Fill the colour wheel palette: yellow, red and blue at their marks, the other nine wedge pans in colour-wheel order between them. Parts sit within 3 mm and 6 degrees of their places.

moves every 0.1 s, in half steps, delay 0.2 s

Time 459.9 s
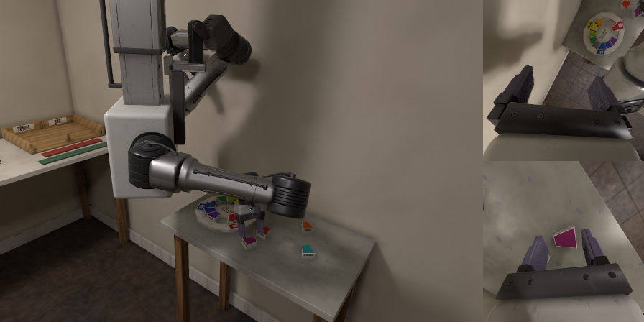C524 R517675485514593467408500460059e534601428 L449562599550587501471518406094e493525552

R500532500
R500528500500500500479
R500520500
R500512500
R500506500
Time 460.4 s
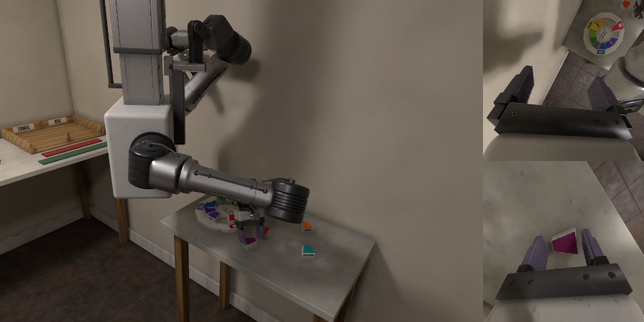C524 R517682485514593467408500460055e534606429 L449562599550587501471518406094e493525552

hold
hold
R500484500500500500490
R500468500500498500490e504472499
R497452505500496500490
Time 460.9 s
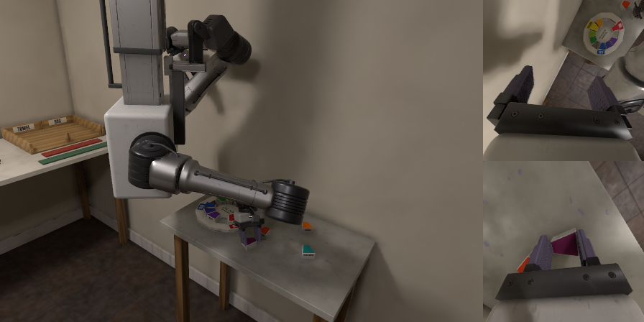C524 R517681485514593467408500460044e534606429 L449562599550587501471518406094e493525552

R492448513500490500500
R478450530500476500500
R464458550500458500500
R445468575500438500500
R433480591500424500500
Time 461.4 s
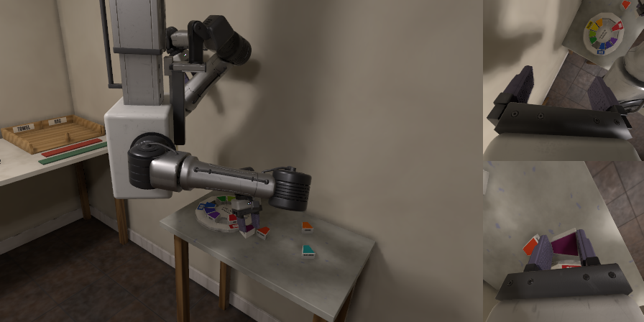C524 R513669491520593470417500444044e535597435 L449562599550587501471518406094e493525552

R431494592500424500500
R436508582500430500500
R450518565501444502500
R462522550501458502500
R475520533500472500500
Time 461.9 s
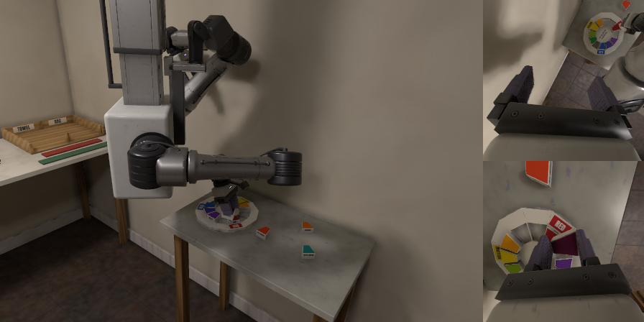C524 R496668513534593488467500406044e534597463 L449562599550587501471518406094e493525552

R485518520500484500500
R493514511500492500500
R497510505
hold
hold
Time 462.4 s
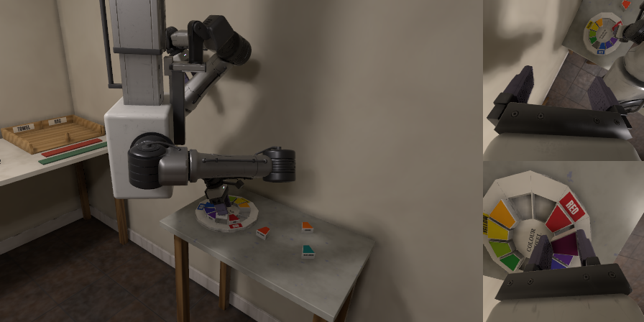C524 R492673518535593493482500402044e532600470 L449562599550587501471518406094e493525552

hold
R502510499500498500500
R503520501
R500522500
R498522501
R500520500
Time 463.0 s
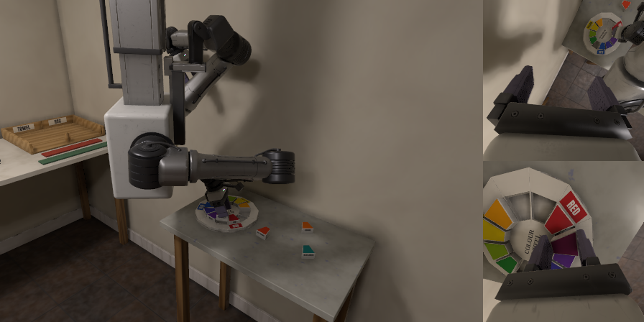C524 R492676518536593493482500402044e532602471 L449562599550587501471518406094e493525552

R500518500
R500514500
R498510501
R500506500
hold
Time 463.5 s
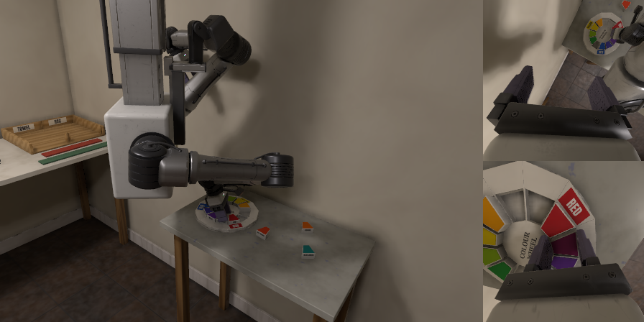C524 R492680518536593493482500402044e532605471 L449562599550587501471518406094e493525552

hold
R500502500500500500515
hold
hold
hold
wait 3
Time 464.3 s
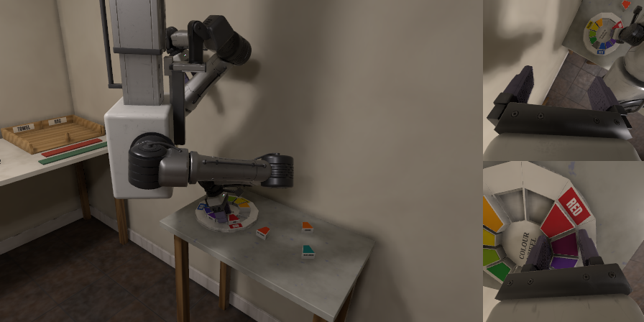C524 R492681518535593493482500402058e532605471 L449562599550587501471518406094e493525552

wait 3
R500484500
R502466499503500501500
R521452493511506503500
R546450485523516505500
R583466471528530508500
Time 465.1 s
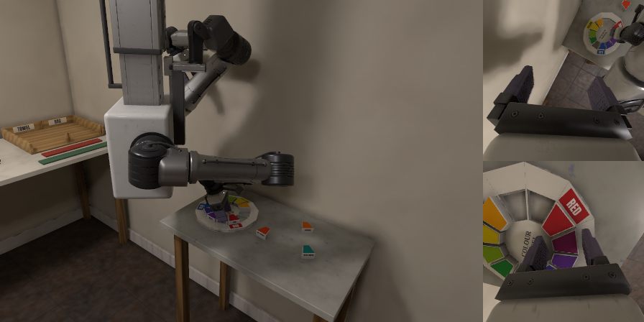C524 R493676518535594495482501402059e533601467 L449562599550587501471518406094e493525552

R613486459524542509500e513480359
R628506447506550506500e503484387
R623516445486550502500
R595520456475542500500
R563518469472530497500
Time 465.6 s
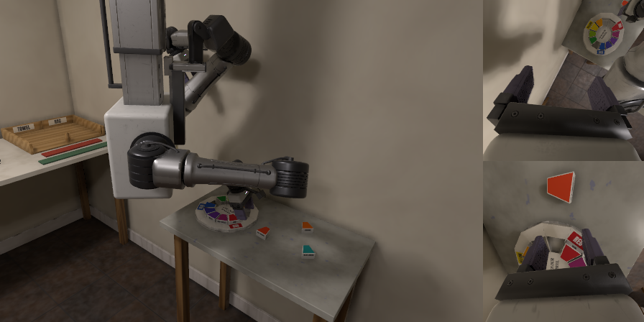C524 R519671508529596498449513415059e536596439 L449562599550587501471518406094e493524552

R536514482478518497500
R518508492489510497500
R507504496
hold
hold
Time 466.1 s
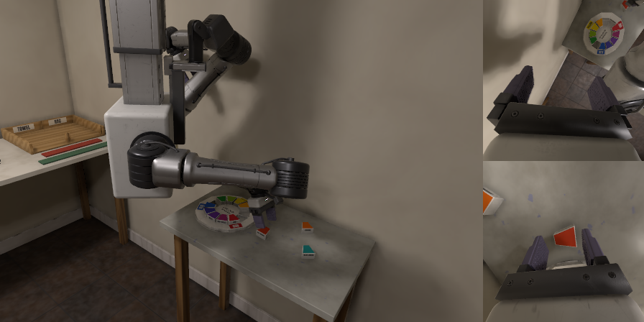C524 R532675502528593475433500426059e536596442 L449562599550587501471518406094e493524552

hold
R500516500
R500530500
R498534501
R498528501500500500479
R500520500
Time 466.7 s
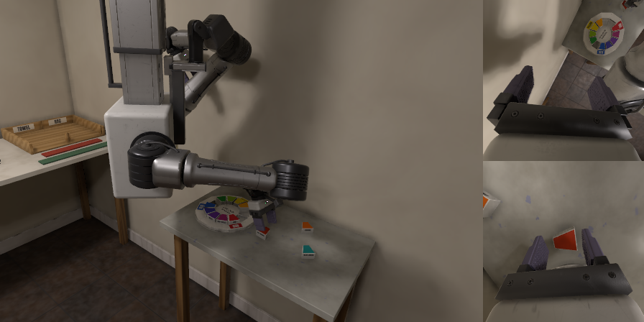C524 R532679502528593475433500426059e536600442 L449562599550587501471518406094e493524552

R503512501
R500506500
hold
hold
hold
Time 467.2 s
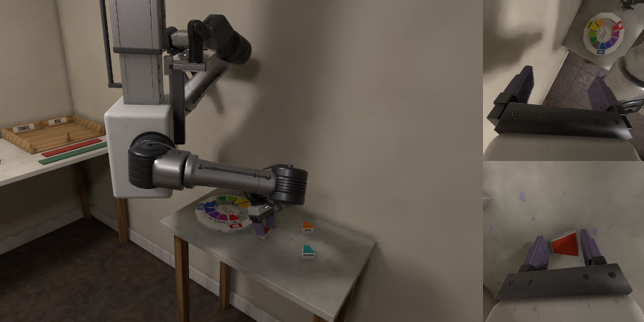C524 R532683502528593475433500426046e536602443 L449562599550587501471518406094e493524552

hold
hold
R500484500498500501490
R500466500
R501452502500496500500
R497448505500490500500
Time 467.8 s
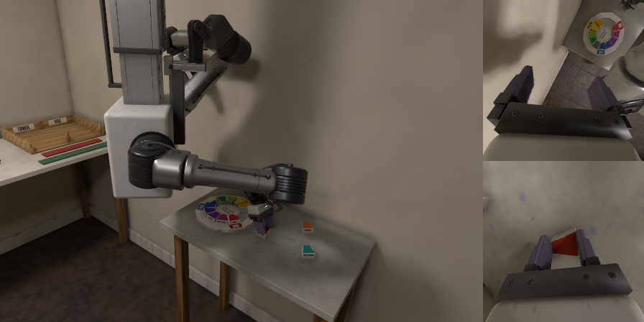C524 R532679502528593474433500426044e536600443 L449562599550587501471518406094e493524552

R488452514500476500500
R480458523500458500500
R471468535500438500500
R463478542500424500500e499468523
R460490545500416500500e499472523
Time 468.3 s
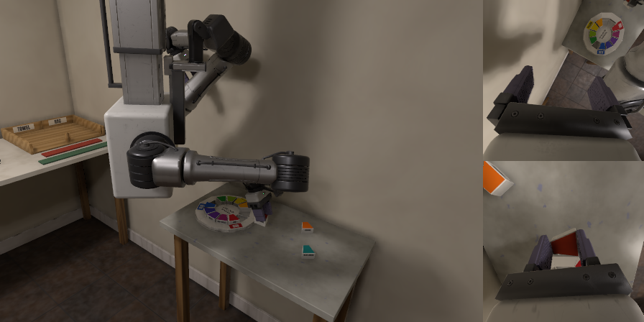C524 R528668507534593484458500409044e536590444 L449562599550587501471518406094e493524552

R458496545500416500500e498478526
R458500545500416500500
R456500546500416500500
R459506541501422502500
R463512535501432502500
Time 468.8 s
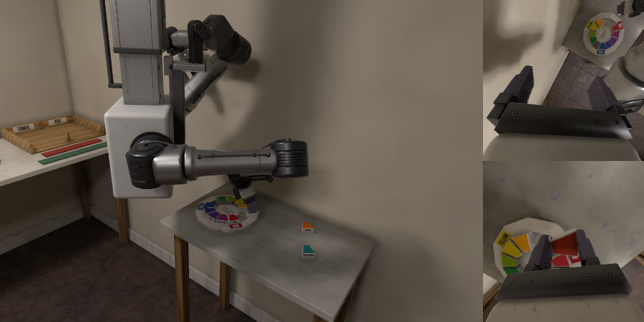C524 R517666519536593513535499406044e536585450 L449562599550587501471518406094e493525552

R470518529500444500500
R477520520500458500500
R483520514500472500500
R490518508500484500500
R495514504500492500500
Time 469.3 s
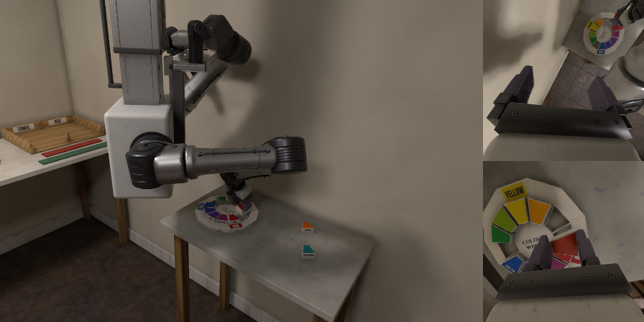C524 R509671526526593527574500432044e535585455 L449562599550587501471518406094e493525552

R501508502
R501504502
hold
hold
hold
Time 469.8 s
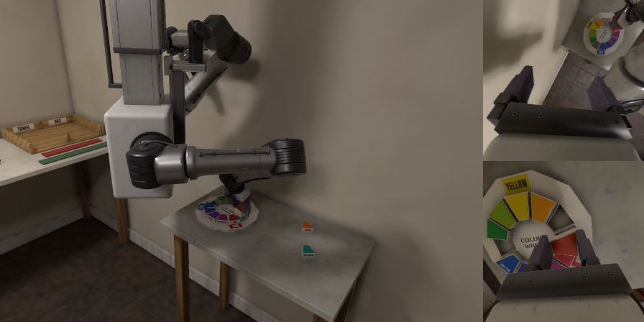C524 R508673526525593528576500435044e535587455 L449562599550587501471518406094e493525552

R502508499
R504518499e499510504
R502524499e501512504
R500522500
R500518500
R500516500
